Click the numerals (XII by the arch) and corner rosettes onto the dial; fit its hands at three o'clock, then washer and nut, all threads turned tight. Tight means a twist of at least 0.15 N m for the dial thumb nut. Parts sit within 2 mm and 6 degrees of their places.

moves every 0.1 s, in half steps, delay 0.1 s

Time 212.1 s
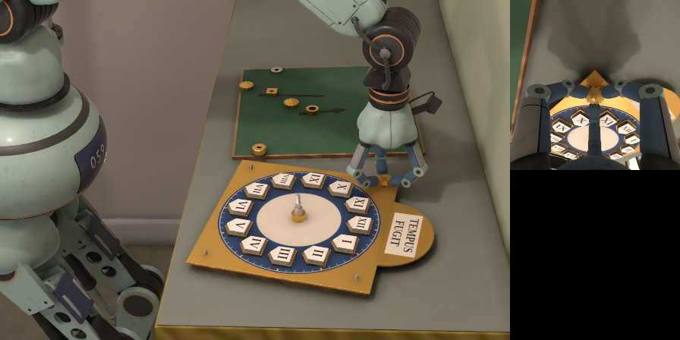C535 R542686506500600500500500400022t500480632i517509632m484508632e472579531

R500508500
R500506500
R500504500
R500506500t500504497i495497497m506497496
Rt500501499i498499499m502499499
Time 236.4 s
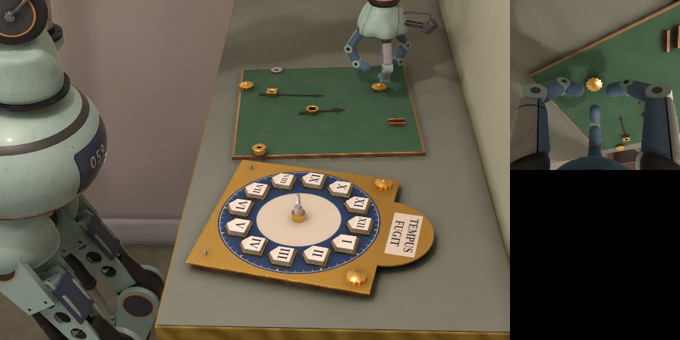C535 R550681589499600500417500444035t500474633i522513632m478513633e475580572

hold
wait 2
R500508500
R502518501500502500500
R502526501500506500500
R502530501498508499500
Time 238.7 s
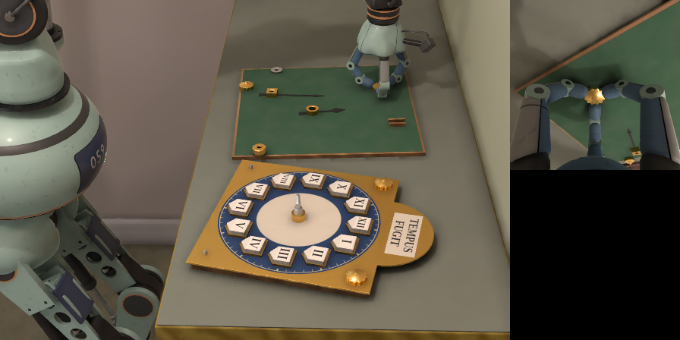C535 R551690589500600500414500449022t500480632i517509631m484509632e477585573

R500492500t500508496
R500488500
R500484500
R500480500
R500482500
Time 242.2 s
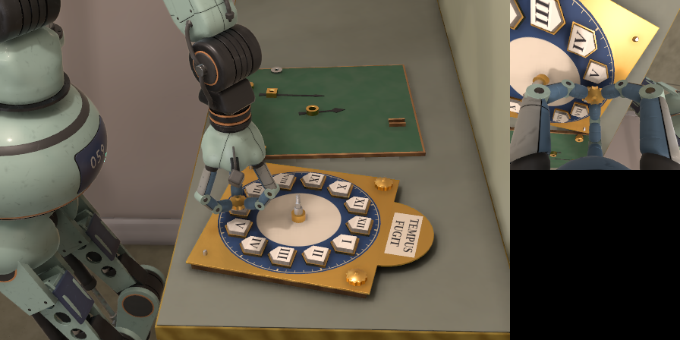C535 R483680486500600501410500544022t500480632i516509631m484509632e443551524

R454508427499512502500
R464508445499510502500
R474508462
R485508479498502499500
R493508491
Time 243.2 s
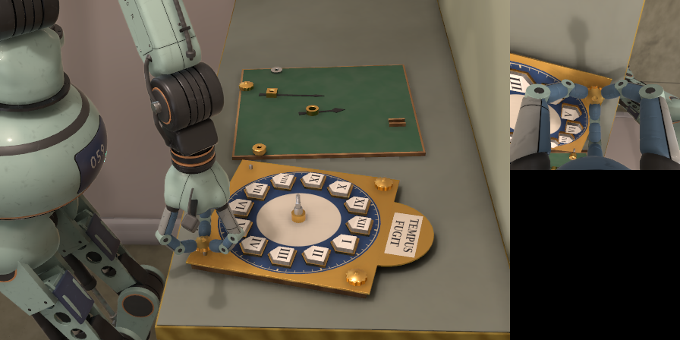C535 R472684469500600500414500552022t500480632i516509631m484509632e440554513

hold
hold
R502506501
R502512501
R501512498
R501512498
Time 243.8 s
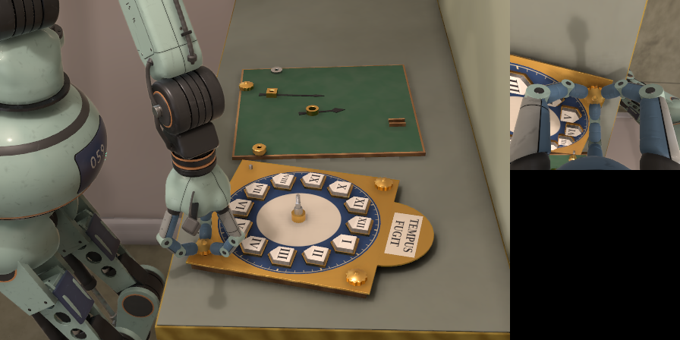C535 R472686469500600500414500552022t500480632i517509631m485509632e440555512

R500510500
R500508500
hold
R500502500t500506496i492495495m508494495
Rt500502499i497498499m503498499
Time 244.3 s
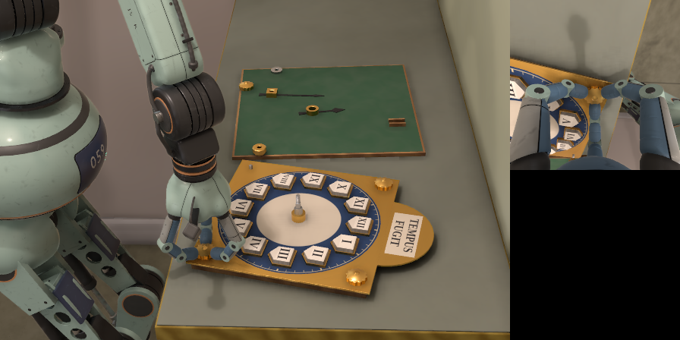C535 R472687469500600500414500552022t500480632i517509631m484509632e441556511

Rt500499500i501500500m499501500
Rt500497500i503502500m497502500
Rt500496500i504502501m497502500
hold
Rm497502500
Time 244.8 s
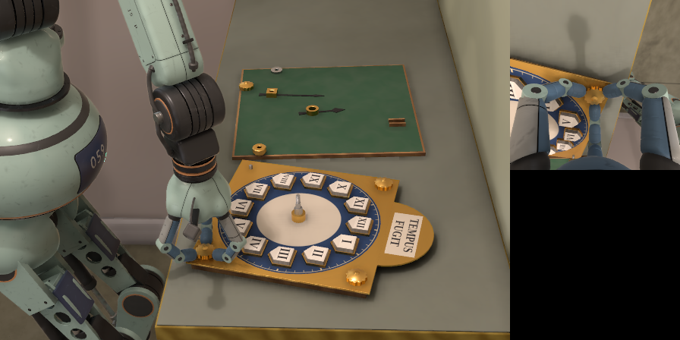C535 R472688469500600500414500552030t500476632i520511632m481511633e441556511

Ri501501500
Ri501501500
Rm499501500
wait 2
R500490500
R500480500
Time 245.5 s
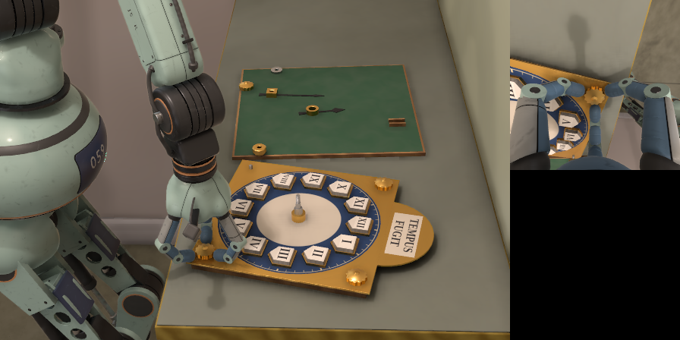C535 R472687469500600500414500552033t500475632i521512632m479512632e441556512

R501480498
R503486497
hold
hold
hold
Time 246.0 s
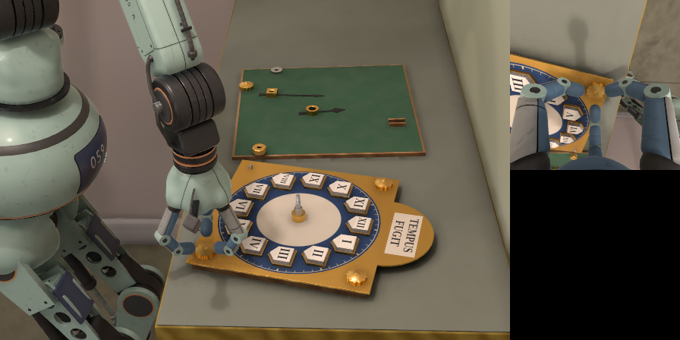C535 R473684469500600500414500552033t500475632i521512632m479512632e440555513

Rt500505500i496498500m504498500
hold
Rt500505500m504497500
Rt500503500i496498500m504497500
Rt500503500m504497500
Rt500503500i496498500m504498500
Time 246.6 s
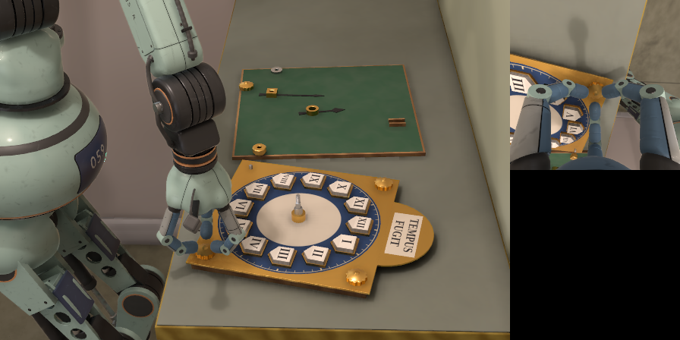C535 R473684469500600500414500552020t500482632i516509632m484509633e440555513

Rt500503500i496498500m505498500
Rt500504500i496498500m504498500
Rt500504500i496498500m504497500
Rt500504500i496498500m504497500
Rt500504500i496498500m504497500
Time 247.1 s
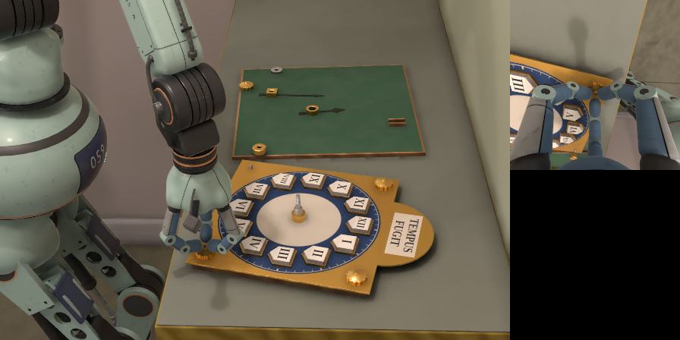C535 R473684469500600500414500552008t500487632i510506632m490505633e440555513

Rt500504500i496498500m505498500
Rt500504500i496498500m505498499
Rt500504500i496497500
R500502500t500505500m503498499
R500506500t500502499i497498498m504498498
R500510500t500503498i496497497m506497497
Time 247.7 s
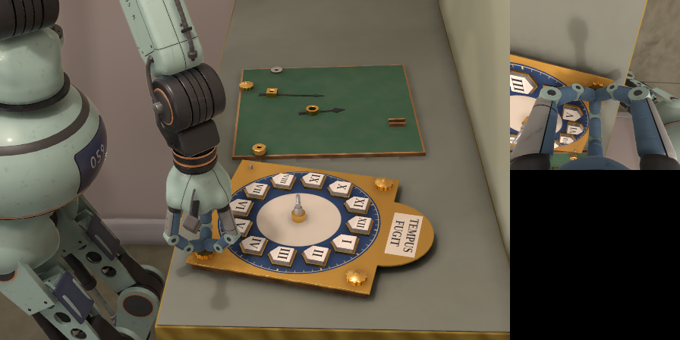C535 R473684469500600500414500552000t500493633i507504634m494504634e440555513

R500516500
R500518500
R500524500
R498528499
R501532498
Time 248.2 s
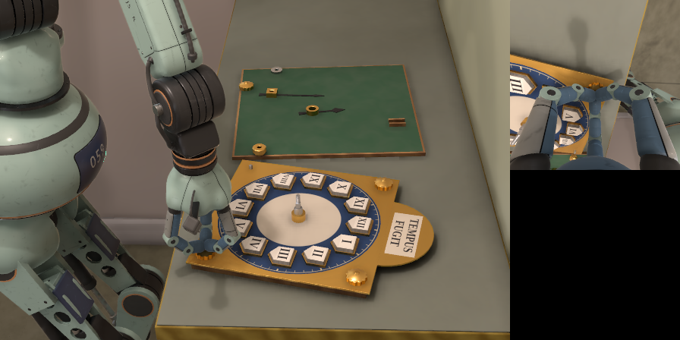C535 R473685469501600499414501552000t500493632i508504632m494504632e440555512

R501536498t500502500
R501538498m505497499
hold
Rt500503500i493496499m507496499
R498536499t500506498i489493495m512493495
Rt500509496i485491492m515491492
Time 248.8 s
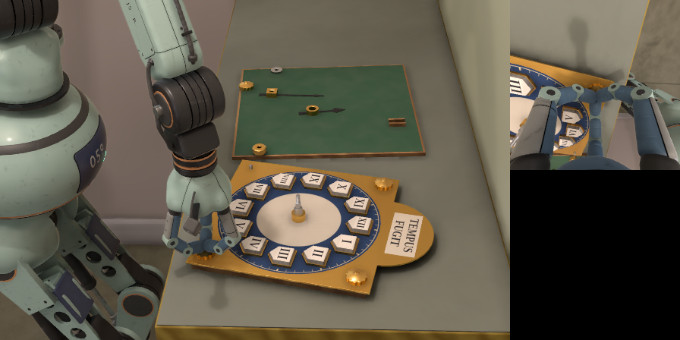C535 R473685469501600499414501552000t500493630i508505630m494504630e441556512

Rt500507498i488493495m512493495
R499528497t500505499i491495496m511493496
R499518497t500501501i496497499m505496499
R499506497t500497502i501501502m499500502
R499492497t500496503i503502503m497501503
R501480503502498501500t500485503i512507502m486508502
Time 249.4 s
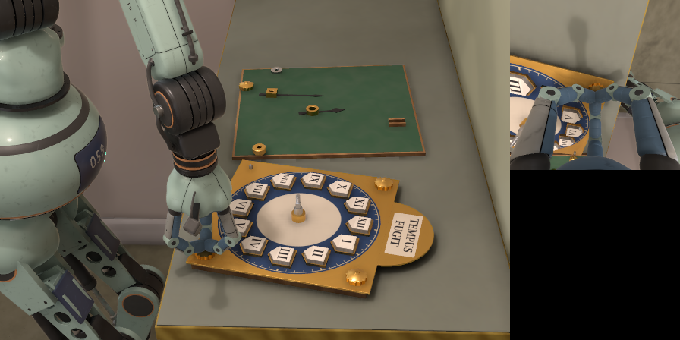C535 R473685469500600500414500552000t500493630i506504630m494504631e440555512

R502472512500494500500t500483502i514509501m484509501
R502474527500488500500t500487500m488507500
R504478545500480500500
R507482563500472500500i503501500
R508484583500466500500
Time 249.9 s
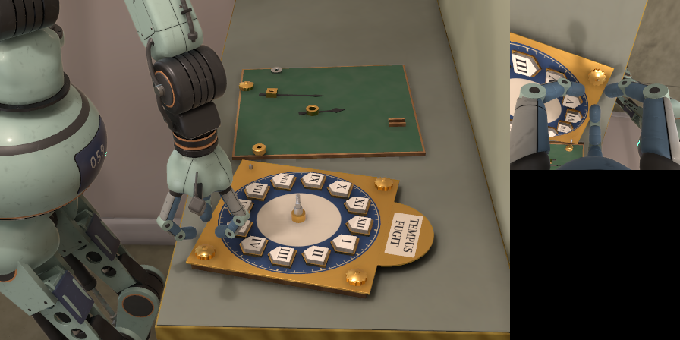C535 R473679474500600500410500544034t500475633i521513632m478513633e438551518

R509488596502462501500
R509490605502462501500
R511492608500462500500
R512494610502460501500
R511498612502460501500
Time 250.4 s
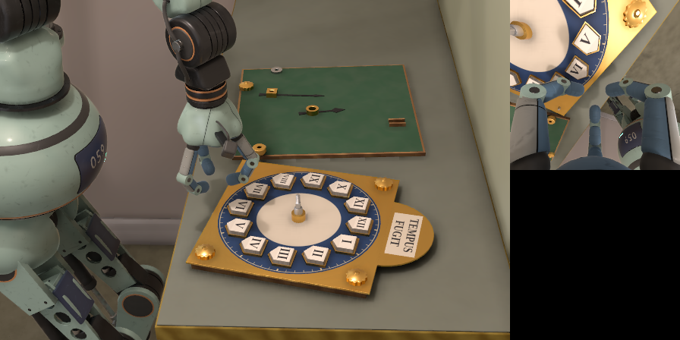C535 R476676503500600499400500506035t500474633i522513632m478513633e436542535

R510500610503462499500
R510500610503462499500
R511502608502462501500
R512504608502462501500
R512506610502462501500
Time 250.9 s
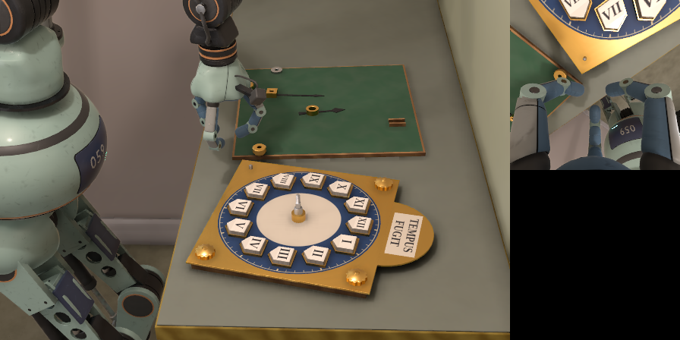C535 R479676533500600499405499470035t500474633i522513632m478513633e436540548

R512508610503462499500
R512508610503462499500
R512508610502462501500
R514510611502460501500
R514510611502460501500
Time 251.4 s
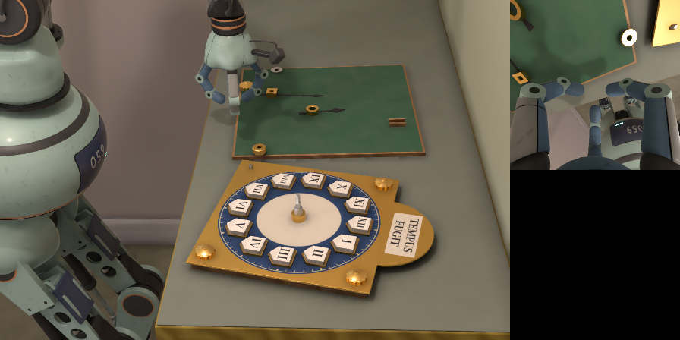C535 R482677564500600499422499438035t500474633i522513632m478513633e439541560

R512510608502462501500
R511508601503464499500
R510508588503464499500
R508508570502468501500
R507508552502476501500
